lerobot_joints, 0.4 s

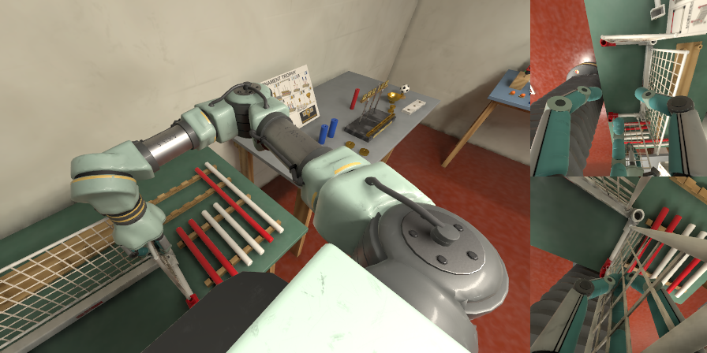R joints 88 21 -93 112 -127 105 -26, 419 -36 233, 1 1 -100, -9 -100 -1, 0, tips 0 -5 146, 6 2 145, -5 3 147. L joints 101 63 -77 116 -128 137 27, 405 331 399, 0 0 -100, 91 41 0, 55, tips 0 36 147, 31 -18 147, -31 -18 147. Torso joints 409. Base. Head -44 46. Camera 84 -54 715, 50 -48 -72, -69 -72 0
{"right_j1.pos": 87.7, "right_j2.pos": 20.7, "right_j3.pos": -93.3, "right_j4.pos": 112.5, "right_j5.pos": -127.1, "right_j6.pos": 104.7, "right_j7.pos": -25.7, "right_grip.pos": 0, "right_thumb_x.pos": 0.0, "right_thumb_y.pos": -5.1, "right_thumb_z.pos": 146.0, "right_index_x.pos": 5.7, "right_index_y.pos": 2.2, "right_index_z.pos": 145.4, "right_middle_x.pos": -4.6, "right_middle_y.pos": 2.5, "right_middle_z.pos": 146.5, "left_j1.pos": 100.9, "left_j2.pos": 63.1, "left_j3.pos": -77.5, "left_j4.pos": 115.8, "left_j5.pos": -127.6, "left_j6.pos": 137.5, "left_j7.pos": 27.4, "left_grip.pos": 39, "left_thumb_x.pos": 0.0, "left_thumb_y.pos": 35.6, "left_thumb_z.pos": 147.0, "left_index_x.pos": 31.1, "left_index_y.pos": -18.0, "left_index_z.pos": 146.8, "left_middle_x.pos": -31.0, "left_middle_y.pos": -17.6, "left_middle_z.pos": 146.6, "t1.pos": 409.0, "forward.pos": 0.0, "left.pos": 0.0, "turn_left.pos": 0.0, "pan.pos": -44.0, "tilt.pos": 46.0}

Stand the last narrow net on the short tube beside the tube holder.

{"right_j1.pos": 87.0, "right_j2.pos": 21.0, "right_j3.pos": -93.7, "right_j4.pos": 112.6, "right_j5.pos": -127.7, "right_j6.pos": 104.2, "right_j7.pos": -25.6, "right_grip.pos": 17, "right_thumb_x.pos": 0.0, "right_thumb_y.pos": 15.1, "right_thumb_z.pos": 132.7, "right_index_x.pos": -17.5, "right_index_y.pos": -10.6, "right_index_z.pos": 126.4, "right_middle_x.pos": 21.6, "right_middle_y.pos": -12.1, "right_middle_z.pos": 124.4, "left_j1.pos": 100.9, "left_j2.pos": 63.1, "left_j3.pos": -77.5, "left_j4.pos": 115.8, "left_j5.pos": -127.6, "left_j6.pos": 137.5, "left_j7.pos": 27.4, "left_grip.pos": 39, "left_thumb_x.pos": 0.0, "left_thumb_y.pos": 35.6, "left_thumb_z.pos": 146.9, "left_index_x.pos": 31.1, "left_index_y.pos": -18.1, "left_index_z.pos": 146.9, "left_middle_x.pos": -31.5, "left_middle_y.pos": -17.8, "left_middle_z.pos": 146.7, "t1.pos": 409.0, "forward.pos": 0.0, "left.pos": 0.0, "turn_left.pos": 0.0, "pan.pos": -44.0, "tilt.pos": 46.0}
